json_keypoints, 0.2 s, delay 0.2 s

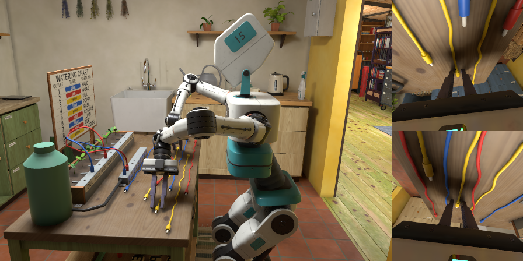R 393 -239 17, -1 -65 -76, 100 -1 0, 24. L 407 395 17, 1 64 -76, -100 2 0, 24. Base. Camera 242 1375 570, 3 -96 -27, -100 -4 1
{"right": {"points": [394.1, -162.0, 108.6, 371.3, -239.1, 16.9, 415.3, -239.8, 17.0]}, "left": {"points": [405.2, 317.4, 108.6, 384.8, 395.2, 16.9, 428.7, 394.4, 17.0]}, "base": [0.0, 0.0, 0.000]}

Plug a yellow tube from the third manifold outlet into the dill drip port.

{"right": {"points": [394.3, -162.4, 106.8, 383.3, -239.4, 14.9, 403.4, -239.7, 15.0]}, "left": {"points": [405.1, 318.1, 107.6, 396.3, 395.7, 15.9, 416.3, 395.3, 15.9]}, "base": [-0.1, 0.0, 0.000]}
